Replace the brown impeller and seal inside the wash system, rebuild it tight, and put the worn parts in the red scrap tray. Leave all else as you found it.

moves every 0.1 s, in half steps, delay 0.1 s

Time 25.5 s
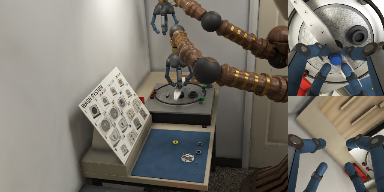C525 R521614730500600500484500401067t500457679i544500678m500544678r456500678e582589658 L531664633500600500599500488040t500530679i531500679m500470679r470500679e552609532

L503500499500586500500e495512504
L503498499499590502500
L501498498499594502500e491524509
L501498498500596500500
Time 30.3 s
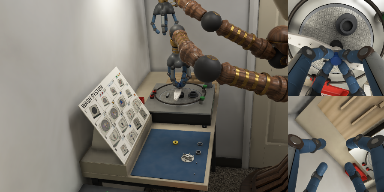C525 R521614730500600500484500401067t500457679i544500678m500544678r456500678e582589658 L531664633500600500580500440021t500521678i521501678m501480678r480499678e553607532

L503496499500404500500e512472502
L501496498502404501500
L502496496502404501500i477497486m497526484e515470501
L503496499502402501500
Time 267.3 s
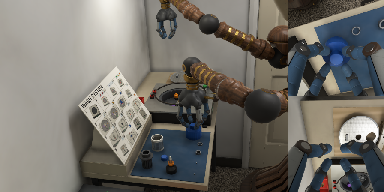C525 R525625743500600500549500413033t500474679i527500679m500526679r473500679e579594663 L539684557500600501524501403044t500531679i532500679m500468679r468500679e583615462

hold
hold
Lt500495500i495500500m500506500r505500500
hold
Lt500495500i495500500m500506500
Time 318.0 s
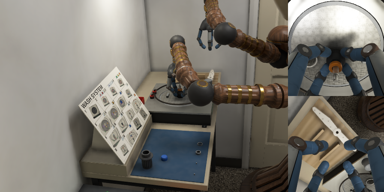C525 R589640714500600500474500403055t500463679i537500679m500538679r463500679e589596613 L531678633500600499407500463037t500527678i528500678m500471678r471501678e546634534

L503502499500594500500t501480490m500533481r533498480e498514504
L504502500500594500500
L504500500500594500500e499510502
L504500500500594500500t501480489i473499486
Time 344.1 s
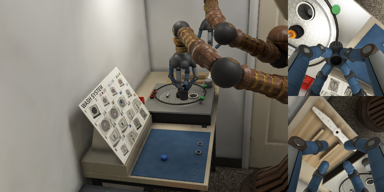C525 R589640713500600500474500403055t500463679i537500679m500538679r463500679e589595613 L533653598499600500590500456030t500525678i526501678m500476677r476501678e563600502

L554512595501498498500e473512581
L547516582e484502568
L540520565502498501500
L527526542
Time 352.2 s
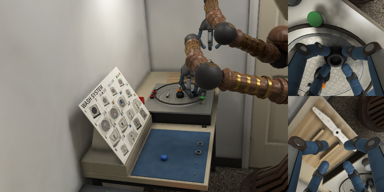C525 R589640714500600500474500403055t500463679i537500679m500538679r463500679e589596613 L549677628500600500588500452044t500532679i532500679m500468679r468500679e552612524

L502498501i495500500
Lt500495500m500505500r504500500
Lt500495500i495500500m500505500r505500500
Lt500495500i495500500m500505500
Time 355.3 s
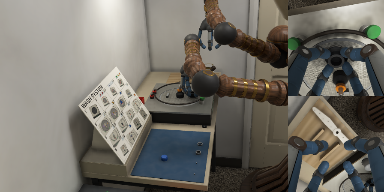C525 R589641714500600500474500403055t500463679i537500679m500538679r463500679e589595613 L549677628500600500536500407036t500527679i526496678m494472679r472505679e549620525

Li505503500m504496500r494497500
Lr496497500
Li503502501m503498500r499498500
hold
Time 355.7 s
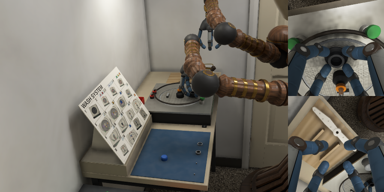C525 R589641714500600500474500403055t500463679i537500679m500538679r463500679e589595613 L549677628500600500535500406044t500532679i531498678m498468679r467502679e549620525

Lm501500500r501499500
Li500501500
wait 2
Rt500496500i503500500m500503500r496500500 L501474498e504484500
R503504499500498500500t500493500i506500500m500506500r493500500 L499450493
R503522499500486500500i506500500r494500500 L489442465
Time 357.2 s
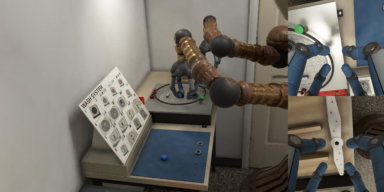C525 R588676712500600500540500408067t500456679i544500679m500543679r456500679e584609609 L533660587500600501535501406045t500532679i532500679m499468679r468500679e561615492

R504542502502484501500 L460486388e542504430
R502522501 L458488389e538512438
R502506501 L457488390e544494444
L459488394e549478451
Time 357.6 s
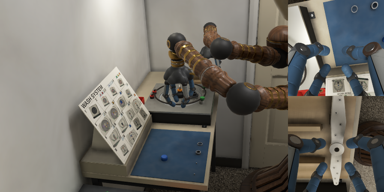C525 R588684712500600500550500413067t500456679i544500679m500543679r456500679e583612608 L525658565500600501535501406045t500532679i532500679m499468679r468500679e572614475

L463486403e541484461
L472488421
L479492441
L489496469
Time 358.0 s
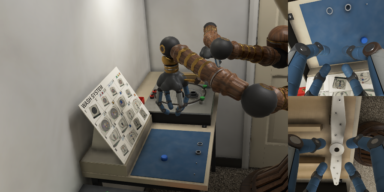C525 R588683712500600500550500413067t500456679i544500679m500543679r456500679e583612608 L516655542501600501535501406045t500532679i532500679m499468679r468500679e581612465

hold
hold
hold
R502500501
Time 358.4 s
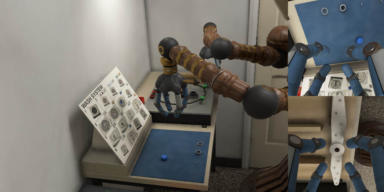C525 R588684712500600500550500413067t500456679i544500679m500543679r456500679e583612608 L515655539500600500535500406045t500532679i532500679m499468679r468500679e582613464

hold
hold
R502502501 L503498504
hold
R502500501 L503498504
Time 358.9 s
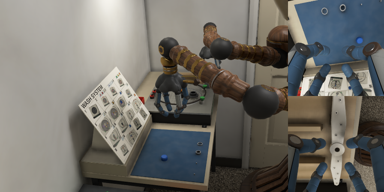C525 R588684712500600500550501413067t500456679i544500679m500543679r456500679e583612608 L515655539500600500535500406045t500532679i532500679m499468679r468500679e582613464

hold
hold
R504514500
R507528499498502499500
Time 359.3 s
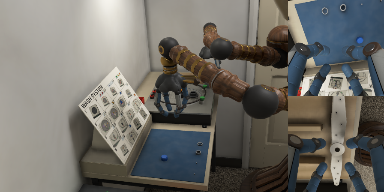C525 R588684712500600500550501413067t500456679i544500679m500543679r456500679e583612608 L515655539500600500535500406045t500532679i532500679m499468679r468500679e582613464

R507532499
R504530502500502500500
R504526502
R504520500
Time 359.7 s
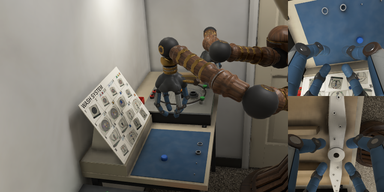C525 R588691711500600500549500413067t500456679i544500679m500543679r456500679e582615608 L515655539500600500535500406045t500532679i532500679m499468679r468500679e582613464

R502510501
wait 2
R504500502
hold
R502500501499502502500
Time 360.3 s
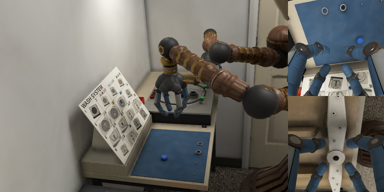C525 R589693711500600500549500413067t500456679i544500679m500543679r456500679e581617608 L515655539500600500535500406045t500532679i532500679m499468679r468500679e582613464

Rt500505500i495500500m500496500r505500500
R504500502500500500500
Rt500505500i495500500m500496500r505500500
Rt500505500i495500500m500496500r505500500
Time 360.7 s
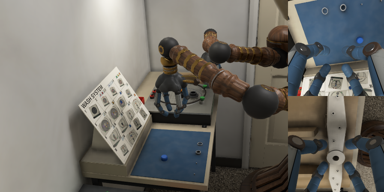C525 R589693711500600500548500412061t500460679i541500679m500541679r459500679e581617608 L515655539500600500535500406045t500532679i532500679m499468679r468500679e582613464

Rt500505500i495500500m500496500r505500500
Rt500505500i495500500m500496500r505500500
Rt500505500i495500500m500496500r505500500
Rt500505500i499500500m500496500r505500500
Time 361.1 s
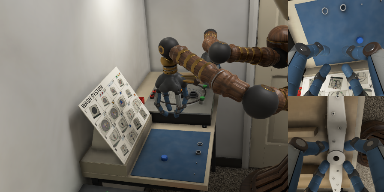C525 R589693711500600500548500412050t500466679i535500679m500536679r465500679e581617608 L515655539500600500535500406045t500532679i532500679m499468679r468500679e582613464

Rt500499500m500495500r502500500
Rt500503499i494499498m500496499r505500498
Rt500509496i485499494m499488495r513500494
Rt500516493i478499490m499481491r520501490
Rt500516492i477498489m499479490r521502490
Rt500514493r518503491
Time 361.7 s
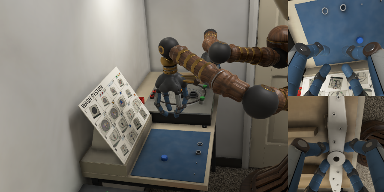C525 R589693711500600500548500412044t500469679i532502679m501533678r470498678e581617608 L515655539500600500535500406045t500532679i532500679m499468679r468500679e582613464

R502498501i479495490m498482491r517504492
Ri479494490
Rm497482491r516505492
hold
R502496501i479493490r516506492
R502478501
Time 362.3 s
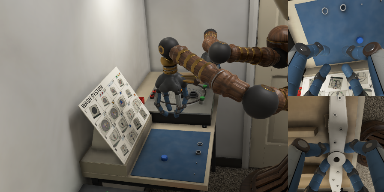C525 R589693711500600500548500412040t500471678i531503678m502531677r472498677e581617608 L515655539500600500535500406045t500532679i532500679m499468679r468500679e582613464

R502458501
R499434497i479492489r516506492
R495418493
R490410485i479491489m496482491r516507492
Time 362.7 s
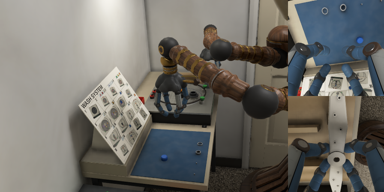C525 R588684711500600500548500412040t500471678i531503678m502531677r472498677e584612607 L515655539500600500535500406045t500532679i532500679m499468679r468500679e582613464

R484412475
R474418463
R466426453i479490489m495483491r515508492
R459438442498498499500
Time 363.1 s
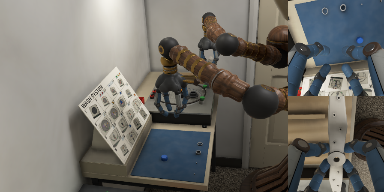C525 R585667706500600500548501412040t500471678i531503678m502531677r472498677e590605602 L515655539500600500535500406045t500532679i532500679m499468679r468500679e582613464

R452452433
R447466429t501513494i479489490r515508493e525520454
R444480427
R443490424
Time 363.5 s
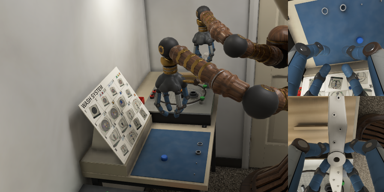C525 R575655693500600501549500413040t500471678i531502678m502531677r472498677e597606592 L515655539500600500535500406045t500532679i532500679m499468679r468500679e582613464

R444496422
R444498422t501513493i479488489m494483492r515509493
R444500422499498502500e539492466
R442502421e541482470
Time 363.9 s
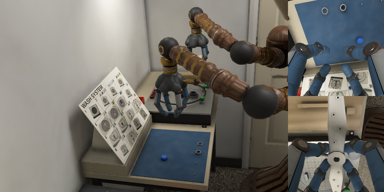C525 R563653676501600501549500413040t500470678i531502678m503531677r472498677e602612583 L515655539500600500535500406045t500532679i532500679m499468679r468500679e582613465

R444500422
R444502422
R442506421t501513494i479487489m493483492r515510493
R444508422t501514493e515504485
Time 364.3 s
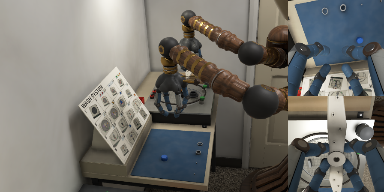C525 R548653656501600501549500413041t500470678i531502678m503531677r472498677e609611577 L515655539500600500535500406045t500532679i532500679m499468679r468500679e582612464

R445510425e512500490
R450516432e508502493
R458524443t501514493m492483492r514511493e506504494
R472528463t501514493
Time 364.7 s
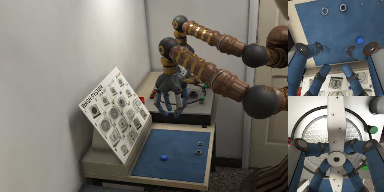C525 R536655639501600501549500413041t500470678i531501678m503531677r472498677e612613574 L515655539500600500535500406045t500532679i532500679m499468679r468500679e582612465

R486532479t501514493
R496520491t501514493
R501506498499498502500t501514493m491483491
Rt501514493
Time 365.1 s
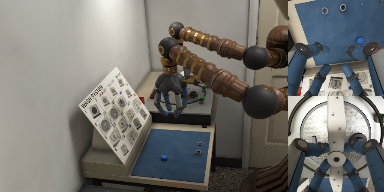C525 R531661633500600500549500413041t500470678i531501678m503531677r472499677e613615572 L515655539500600500535500406045t500532679i532500679m499468679r468500679e582612464

R503498504499500502500t501514493r514511493
Rt501514493m491483492
R500502504t502514493
R499504506t502514493r514512493
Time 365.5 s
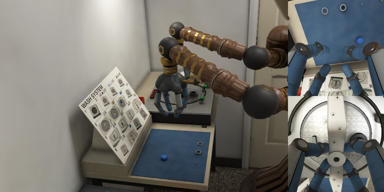C525 R531661633500600500550500413041t500470678i531502678m502531677r472499677e613615572 L515655539500600500535500406045t500532679i532500679m499468679r468500679e582612464

R502506505t502514493
R503508504t502514493m490483491
R502508501t502514493
R502508501t502514493
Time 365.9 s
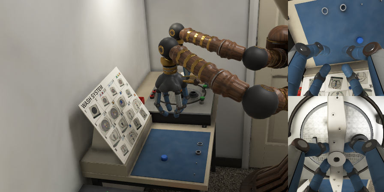C525 R531663634500600500550500413041t500470678i531502678m502531677r472499677e613615572 L515655539500600500535500406045t500532679i532500679m499468679r468500679e582612464

R504510502t502514493
R504510502t502514493
R504508502t502514493m489483491
R504508502t502514493
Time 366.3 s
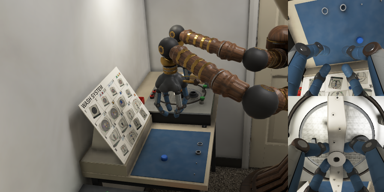C525 R531665634500600500550500413041t500470678i531502678m502531677r472499677e613617572 L515655539500600500535500406045t500532679i532500679m499468679r468500679e582612464

R502508501t502514493
R502508501t502514493
R504508502t502514493
R504508502t502514493
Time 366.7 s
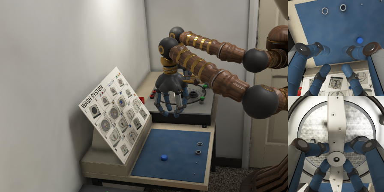C525 R531668634500600500550500413041t500470678i531502678m502531677r472499677e613618571 L515655539500600500535500406045t500532679i532500679m499468679r468500679e582612464

R502508501t502514493
R502508501t502514493
R501508503t502514493m489483491
R503508504t502514493m488483491
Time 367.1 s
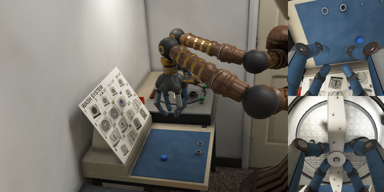C525 R531670634500600500550500413041t500470678i531502678m502531677r472499677e613619571 L515655539500600500535500406045t500532679i532500679m499468679r468500679e582612464

R504504502t502514493
Rt502514493
R502500501t502514493
Rt502514493
Rt502510495i483496492m496487494r511504495
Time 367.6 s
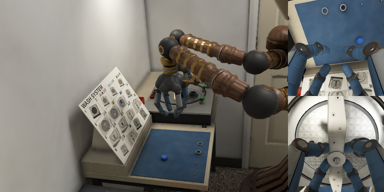C525 R531671634500600500550500413041t500470678i531502678m502531677r472499677e613619571 L515655539500600500535500406045t500532679i532500679m499468679r468500679e582612464

Rt501504499i494496498m497495499r504503499
Rt500499500i500499500m500501500r499500500
Rt500498500i501499500m500501500r499501500
Rt500498500i502499500m499502500r498501500
Rt500498500i502499500m499502500r497502500
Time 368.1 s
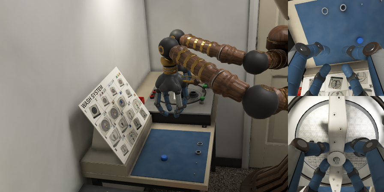C525 R531671634500600500550500413043t500469678i532503679m503532678r471497678e613619571 L515655539500600500535500406045t500532679i532500679m499468679r468500679e582612464

Rt500494500i506498500m498507500r492502500
R504498502t500488500i511497500m498513501r486502501
Ri511497500m498512501r488502501
Ri506499500m499506501r493501501
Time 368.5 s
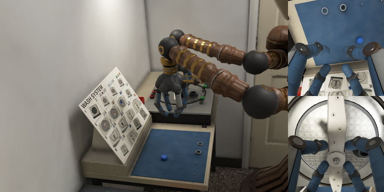C525 R531671634500600500550500413062t500459678i540501678m501541678r461499678e613620571 L515655539500600500535500406045t500532679i532500679m499468679r468500679e582612464

Rt500499500m499500500
hold
Rm500499500
hold
R502496501
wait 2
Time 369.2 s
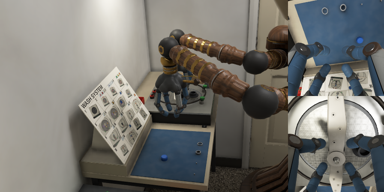C525 R531671633500600500550500413068t500456678i544500678m500544679r456500679e613619571 L515655539500600500535500406045t500532679i532500679m499468679r468500679e582612464

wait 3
R503498504
hold
hold
R504498502
hold
R504496502 L501500498499498502500t500498500i498500500m501502500r502500500
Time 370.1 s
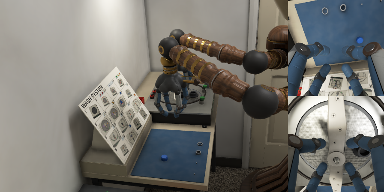C525 R531670634500600500550500413068t500456678i544500678m500544679r456500679e613619571 L515655539500600500535500406045t500532679i532500679m499468679r468500679e582612464

R504476502 L492510485499492502500t500495498i493500497m501506498r506500498
R502454501 L481524467500484500500t500499500i499500500m500501500r501500500
R502444501 L471542448500478500500r500500501e510524481
R504448502 L464556435500472500500m500499501e512528477
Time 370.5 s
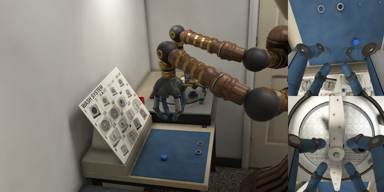C525 R531665634499600500550500413068t500456678i544500678m500544679r456500679e613617572 L513658536500600500541500409038t500529678i528500677m500471678r471500678e582614463

R504466502 L463568435502468501500e508538477
L464576440499466502500e504544480
L473576454499470502500e502544483
L482570470499476502500e503538486
